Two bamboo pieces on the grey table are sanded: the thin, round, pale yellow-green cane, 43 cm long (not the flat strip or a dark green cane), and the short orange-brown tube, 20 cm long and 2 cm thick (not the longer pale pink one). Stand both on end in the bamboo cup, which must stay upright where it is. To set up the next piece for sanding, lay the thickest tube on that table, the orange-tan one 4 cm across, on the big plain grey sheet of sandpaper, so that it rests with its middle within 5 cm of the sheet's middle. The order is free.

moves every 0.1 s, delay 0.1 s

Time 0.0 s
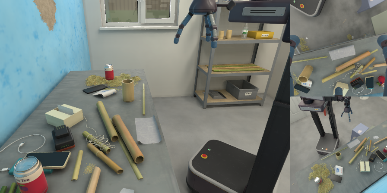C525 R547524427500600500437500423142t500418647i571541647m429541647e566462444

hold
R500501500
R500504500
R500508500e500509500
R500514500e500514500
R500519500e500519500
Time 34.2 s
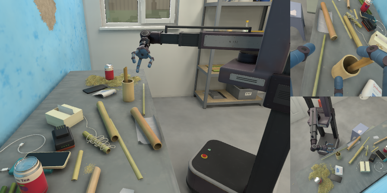C525 R491575513487559420403509523073t500448647i535520642m464521644e524539553

R514534484523496496500t500511495i490495493m510494491
R512531484523496498500t500512491i496498497m504498496
R510528486523495499500t500512488i497498499m503498499
R508526487523495500500t500512491m503499500
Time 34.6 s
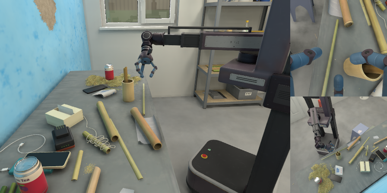C525 R496587508493579439402507521048t500463640i525515633m474515633e526539539

R505523487523494501500t500506498i497498498m504498498
R502520487522494501500t500502502i490494495m510494495
R499517487522494502500t500495501i500500501m500499500
R497514488521493503500t500500497i503502502m498501501
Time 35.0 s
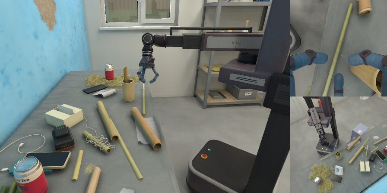C525 R498596504495592462401501515033t500471636i519511630m481511630e526539524

R494511487521493504500t500502497
R491508487521492505500
R489505488519493505500t500502499
R489502490516494505500t500502500
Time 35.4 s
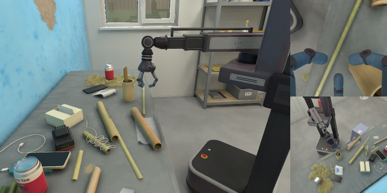C525 R496600500492599486400493505039t500471633i523514633m477513632e526539509

R491501492511495504500
R494500494508497503500
R496500496504498502500
hold
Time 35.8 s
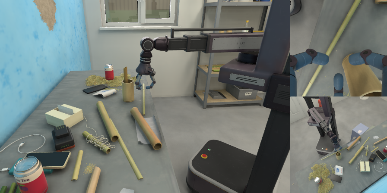C525 R493600498488599499401488499038t500473633i524514633m477513632e525539502

hold
hold
hold
R500504500e500504500
R500512500e500512500
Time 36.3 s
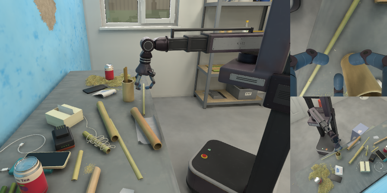C525 R492600498488599500401488498038t500473633i524514633m477513632e525539501

R500522500e499520500
R500530500e499526500
R500535500e498528500
R500534500e498528500
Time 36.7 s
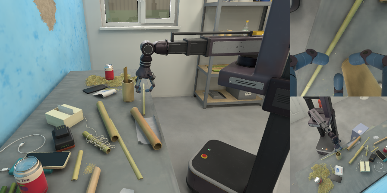C525 R492607498488599499401488498038t500473633i524514633m477513632e525547501

R500534500e499528500
R500533500e500528500
R500529501e501528500
R500521500e501522500
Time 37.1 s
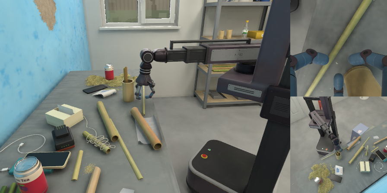C525 R492617497488599499401488498038t500473633i524514633m477513632e525557501

hold
hold
R500500500
hold
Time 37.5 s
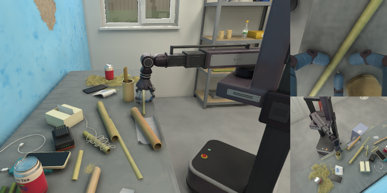C525 R493621498488599499401488498037t500474632i524514633m477513632e525560501

hold
Rt500504500i496497500m504498500
hold
Rt500504500i495497500
Rt500503500i495498500m504498500
Rt500503500i495498500m504498501
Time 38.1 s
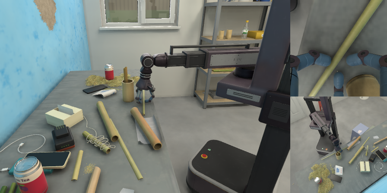C525 R493621498488599499401488498028t500478632i519511633m481511632e525560501

Rt500503500i495497500m504498501
Rt500503500i496497500m504497500
Rt500504500i495497500m505497500
Rt500504500i495497500m505497500
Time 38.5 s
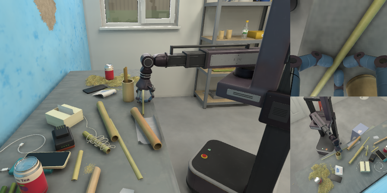C525 R493621498488599499401488498018t500482633i514508633m486508633e525560501

Rt500499500m505497500
Rt500501499i497498498m503498498
Rt500506496i493495494m506496494
Rt500510494i489493490m510494490
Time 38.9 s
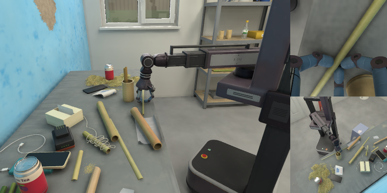C525 R492621498488599499401488498011t500482633i510506632m490506632e525560501

Rt500510494m510493491
Rt500510495i491492492m510492492
hold
hold
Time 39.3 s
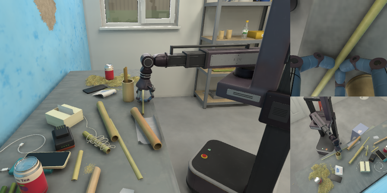C525 R493621498488599499401488498007t500485631i506507631m494507630e525560501

Rm508492492
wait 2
R500499500
R500495500e500495500
R500489500e500489500
R500482500e500482500
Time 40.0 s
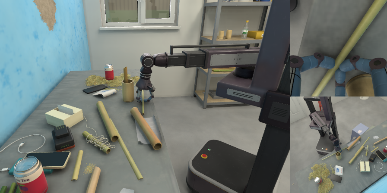C525 R493620497488599499401488498007t500485631i506507631m494507631e525559501

R500475501e500477500
R500469501e501474500
R500466501e502472500
R500465500e501472499
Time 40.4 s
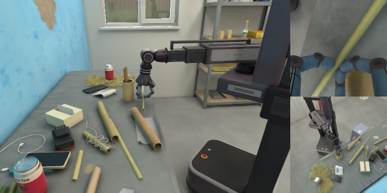C525 R492612498487599499401487498007t500485631i506507631m494507631e525550502

R500465500e501472499
R500466500e500472499
R500466500e500472499
R500465500e500472499
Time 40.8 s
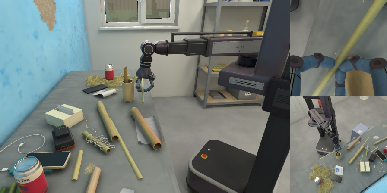C525 R492602498487599499401487498007t500485631i506507631m494507631e526540501

R500465500e500472499
R500466500e500472499
R500465500e500472499
R500465500e500472499
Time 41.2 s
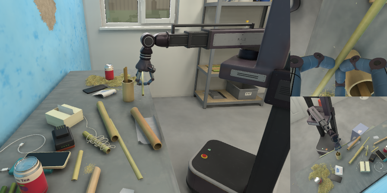C525 R492592498487599499401487498007t500485631i506507631m494507631e526530501

R501466500e500472500
R501465500e500472500
R500466500e500472500
R500467500e499472500
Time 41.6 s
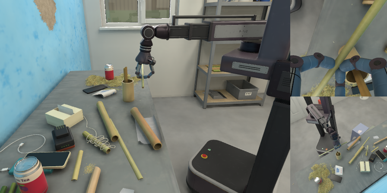C525 R493582498487599499401487498007t500485631i506507631m494507631e526520501

R500470500e498472499
R500474501e498474500
R500482501e498482500
hold
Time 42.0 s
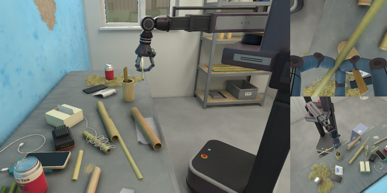C525 R493573498487599499401487498007t500485631i506507631m494507631e525511502

R500498500
hold
hold
hold
R506499497496500499500
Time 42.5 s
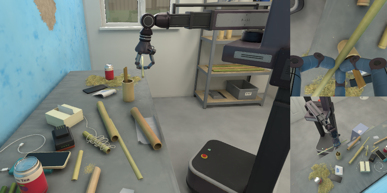C525 R493572498488599499401487498007t500485631i506507631m494507631e525510502

R512499493492501498500
R515498490486501496500
R514496489482502495500
R509494488479502495500
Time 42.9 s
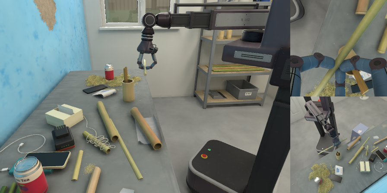C525 R497571494491599486400491501007t500485631i506507631m494507631e527510506

R506490489478503496500
R502487489477502497500
R499484490477502497500
R496481491477502498500
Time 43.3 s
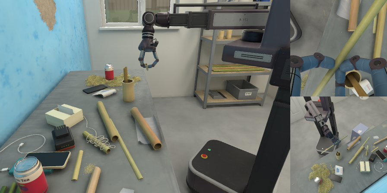C525 R498567490495592460400497505007t500485631i506507631m494507631e527510515

R494477493477502499500
R492474495477502499500
R491472497477502500500
R489470499477502501500
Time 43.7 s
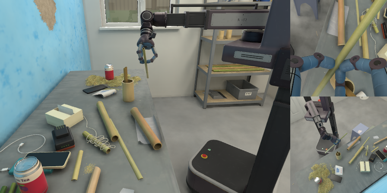C525 R496558487495577437400500508007t500485631i506507631m494507631e524510524

R488467500478502502500
R487465503477502502500
R486463505477501503500
R485461508477501504500
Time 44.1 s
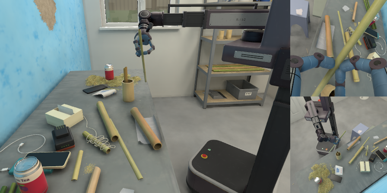C525 R491546487492558419401501510007t500485631i506507631m494507631e521510534

R484459511478502504500
R484457514478502505500
R484456517478502505500
R484456520478501506500
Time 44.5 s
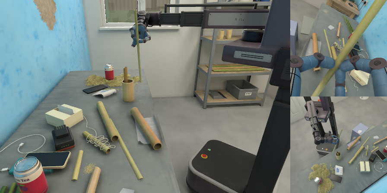C525 R486531491488534407401498512007t500485631i506507631m494507631e518510544

R485456522478501507500
R486460522480501507500
R489465520483502506500
R492473516487501504500
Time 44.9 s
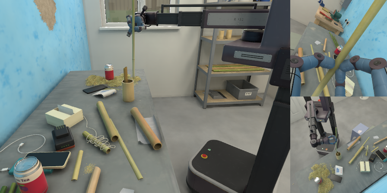C525 R481516498485510402401494515007t500485631i506507631m494507631e514511552

R495480512491501503500
R497488507
hold
hold
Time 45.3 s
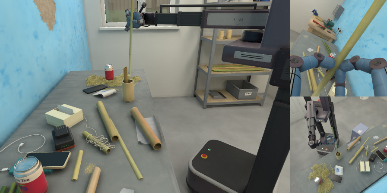C525 R479511501484501401402493516007t500485631i506507631m494507631e513510555

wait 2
R500502500
R500506500e500507500
R500513500e500513500
R500520500e500520500
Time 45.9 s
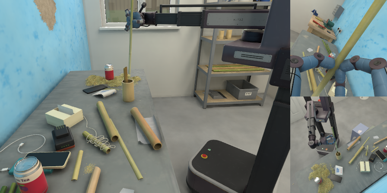C525 R479512501484501401402493516007t500485631i506507631m494507631e513512555

R500527500e500524500
R500533500e500527500
R500534500e500528500
R500533500e500528500
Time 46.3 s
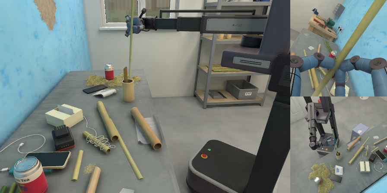C525 R479521501484503401402493516007t500485631i506507631m494507631e513521555

R500530500e500528500
R500530500e500528500
R500529500e500528500
R500530500e500528500
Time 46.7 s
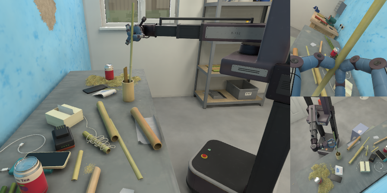C525 R479532501484503401402493516007t500485631i506507631m494507631e513531555

R500530500e500528500
R500529500e500528500
R500530500e500528500
R500530500e500528500
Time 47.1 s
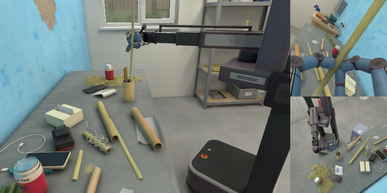C525 R479542501484503401402493516007t500485631i506507631m494507631e513541555

R500528500e500528500
R500522500e500526500
R500514501e500518500
hold
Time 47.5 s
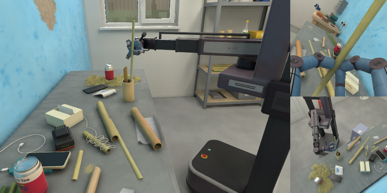C525 R479550501484502401402493516007t500485631i506507631m494507631e513550555

hold
hold
hold
R500501500t500504497i497495495m503495495
Rt500494502i508502500m491502500
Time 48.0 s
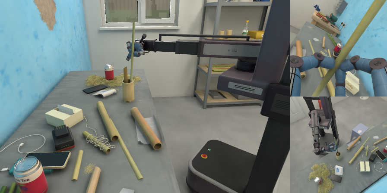C525 R479551501484501401402493516007t500485631i506507631m494507631e513550555

Rt500487503i517507502m482507502
Rt500487503i519508502m481508503
Rm487506502
Rt500497500i506503501m495502501
